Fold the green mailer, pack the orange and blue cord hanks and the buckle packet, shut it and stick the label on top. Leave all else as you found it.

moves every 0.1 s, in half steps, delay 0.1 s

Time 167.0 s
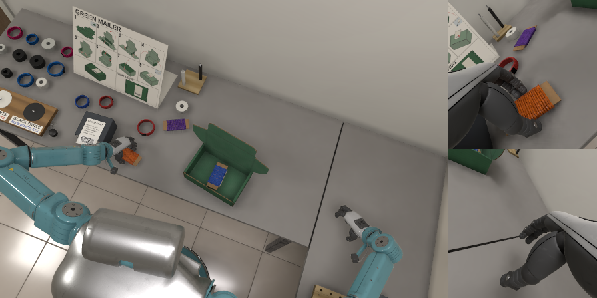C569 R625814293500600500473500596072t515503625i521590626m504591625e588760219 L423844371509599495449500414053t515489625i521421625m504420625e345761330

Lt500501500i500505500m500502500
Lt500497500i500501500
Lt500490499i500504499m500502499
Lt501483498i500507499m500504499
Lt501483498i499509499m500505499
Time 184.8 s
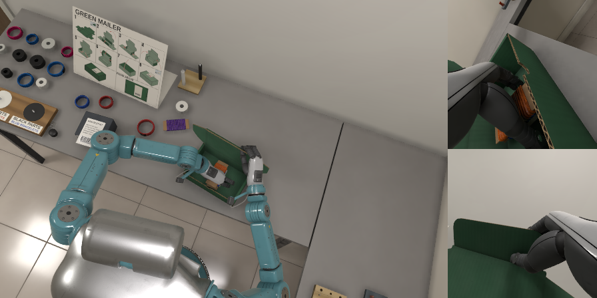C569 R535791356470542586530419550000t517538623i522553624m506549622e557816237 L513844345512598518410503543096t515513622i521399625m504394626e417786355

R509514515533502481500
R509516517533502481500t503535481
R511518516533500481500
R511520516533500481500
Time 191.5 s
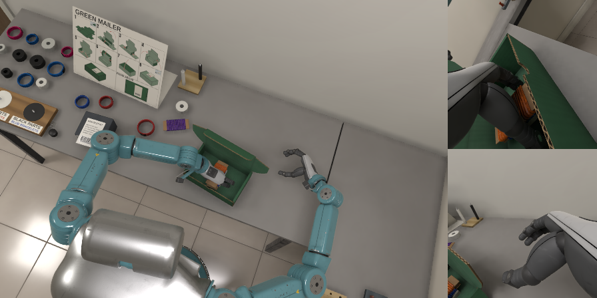C569 R575809351426561527534500594064t515507624i521586625m504586626e579786248 L513844345512598518410503543096t515513622i521399625m504394626e417786355

Li501511502
Li501510502
Li501509502
Li501509502
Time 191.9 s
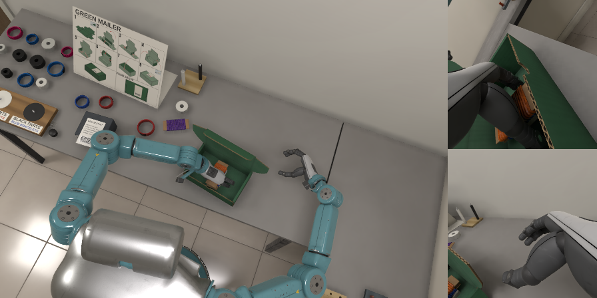C569 R575809351426561527534500594064t515507624i521586625m504586626e579786248 L513844345512598518410503543096t515512622i521400626m504394626e417786355

hold
Li501508502
hold
Li502507501
hold
Li502506501
hold
Li501507502
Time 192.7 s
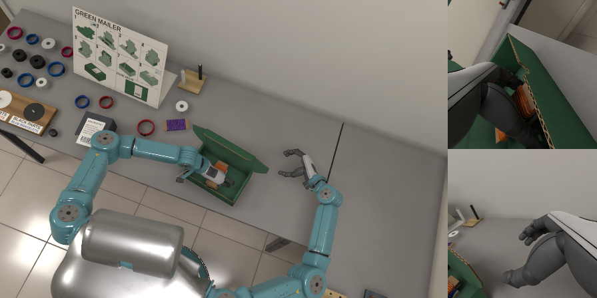C569 R575809351426561527534500594064t515507624i521586625m504586626e579786248 L513844345511598518410503543096t515512622i521399625m504394626e417786355

Li501508502
Li501509502
hold
Li501509502
hold
Li501510502
hold
hold
Li500511502
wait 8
Li501511502
hold
hold
hold
hold
hold
hold
R484504511
R465506519
R446508515
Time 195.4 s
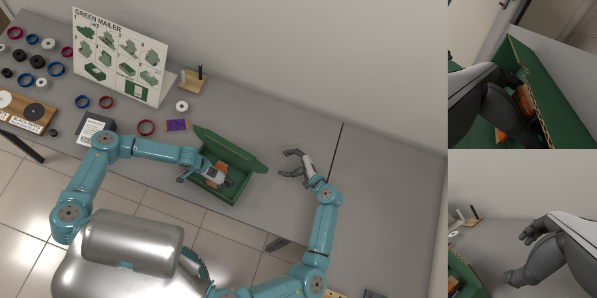C569 R574810351426561527534500594064t515507624i521586625m504586626e579786248 L513844345512598518410503543096t515513622i521399625m504394626e417786355

R438508504
R446508484500504500500e511500463
R459510467500506500500
R461514457500508500500
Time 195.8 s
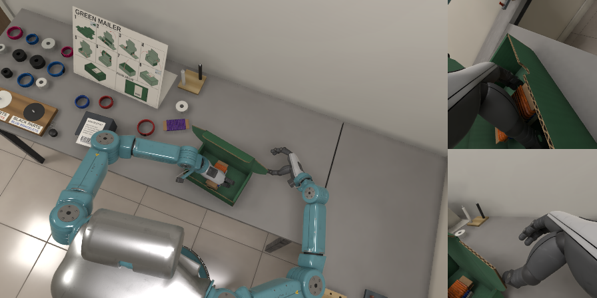C569 R562811352426562528535500594063t515508624i521586625m504586626e579788245 L513844345512598518410503543096t515513622i521399625m504394626e417786355

R455512458500510500500
R448502472498514500500t500498500
R445490488498514502500t501496500
R447476512500514502500
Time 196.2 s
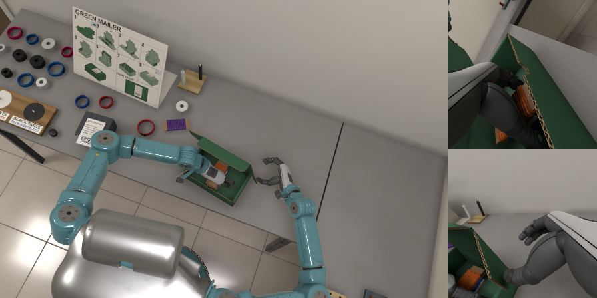C569 R553812344429562533542500591061t514511624i521586625m504586626e582786233 L513844345512598518410503543096t515513622i521399625m504394626e417786355

R453468530500516502500t503495501
R458466547500514502500
R466472556500510500500
R470486547t504500500
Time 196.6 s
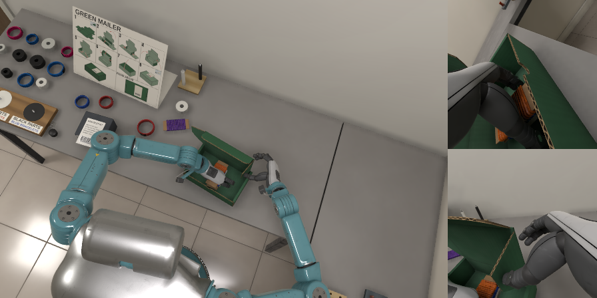C569 R542806350432561541551500586066t513505625i521586625m504586626e580788241 L513844345512598518410503543096t515513622i521399625m504394626e417786355

R473496530
R485502515t504502500
Rt503502500
Rt502502500
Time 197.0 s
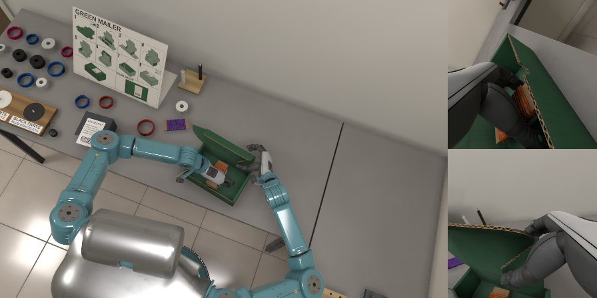C569 R538804355433562541552500585067t516505625i521586625m504586626e578790246 L513844345512598518410503543096t515513622i521399625m504394626e417786355

Rt502503500
Rt501503500
hold
hold
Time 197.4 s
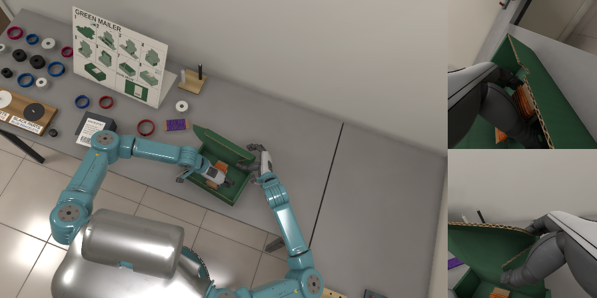C569 R538804355433562542553500585065t516506625i521586625m504586626e578790246 L513844345512598518410503543096t515513622i521399625m504394626e417786355

Rt500502500
Rt498500500i500486500m500487500
Rt497500500i502490502m499489503
Rt497500500i501479497m500480495
Rt497517500i500480496m500481494
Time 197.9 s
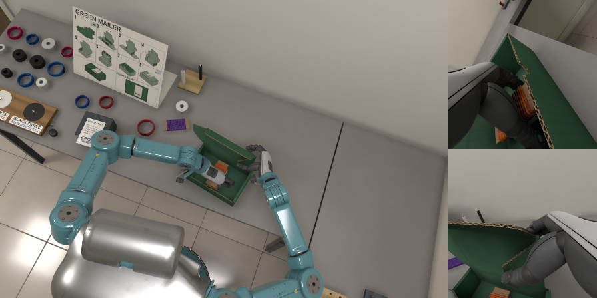C569 R538804355433562542553500585056t515506624i522577626m504577626e578790246 L513844345512598518410503543096t515513622i521399625m504394626e417786355

Rt494519499i499480495m501481492
Rt493517499i498481493m501483491
Rt494510498i498482491m501484489
Rt498506499i498482490m500484488
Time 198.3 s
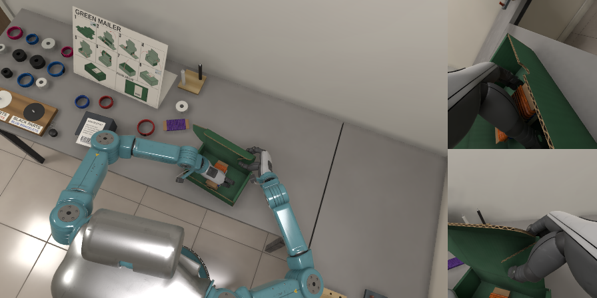C569 R538804355433562542553500585021t509520624i521555622m505555619e578790246 L513844345512598518410503543096t515513622i521399625m504394626e417786355

Rt503504500i499484489m500486488
Rt508503501i498485488m500490490
Rt511503501i498486487m500495495
Rt512505500i499488487m500498498
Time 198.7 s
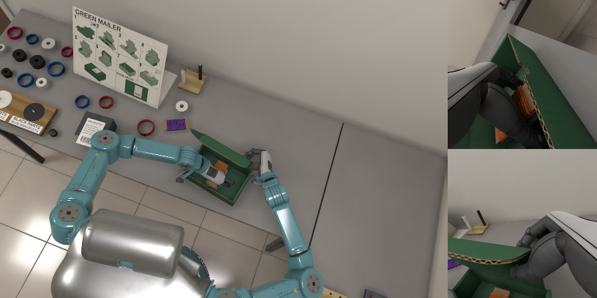C569 R538805355433562542553500585004t509519625i519536610m505539605e578790246 L513844345512598518410503543096t515513622i521399625m504394626e417786355

hold
Rt504508499i501502498
Ri501505500
Rt501509499i501506500
